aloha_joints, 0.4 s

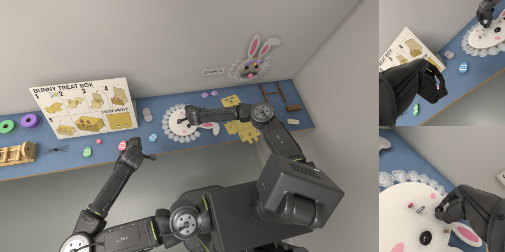R joints 86 0 -113 74 52 -64 96, 574 79 37, 0 1 -100, 100 -6 0, 5, tips 12 30 104, 12 57 105, 5 38 53, -8 36 47, -18 35 43. L joints 107 100 -114 137 57 -59 46, 394 349 150, 0 0 -100, -100 0 0, 0, tips 14 -34 90, 17 -43 91, 6 -37 57, -8 -35 51, -18 -34 46. Torso joints 765. Base. Camera 99 236 1019, 38 -14 -91, -21 -98 7
[1.871, 1.744, -1.994, 2.396, 0.992, -1.031, 0.798, 0.00, 0.014, -0.034, 0.090, 0.017, -0.043, 0.091, 0.006, -0.037, 0.057, -0.008, -0.035, 0.051, -0.018, -0.034, 0.046, 1.494, -0.006, -1.975, 1.286, 0.900, -1.111, 1.677, 0.07, 0.012, 0.030, 0.104, 0.012, 0.057, 0.105, 0.005, 0.038, 0.053, -0.008, 0.036, 0.047, -0.018, 0.035, 0.043, 0.765, 0.000, 0.000, 0.000]

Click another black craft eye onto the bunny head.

[1.871, 1.744, -1.994, 2.396, 0.991, -1.031, 0.799, 0.00, 0.015, -0.036, 0.089, 0.017, -0.041, 0.090, 0.006, -0.037, 0.056, -0.009, -0.035, 0.050, -0.018, -0.034, 0.045, 1.491, -0.005, -1.977, 1.287, 0.895, -1.109, 1.680, 0.00, 0.013, 0.040, 0.101, 0.014, 0.047, 0.102, 0.005, 0.037, 0.053, -0.009, 0.035, 0.047, -0.018, 0.034, 0.043, 0.765, 0.000, 0.000, 0.000]
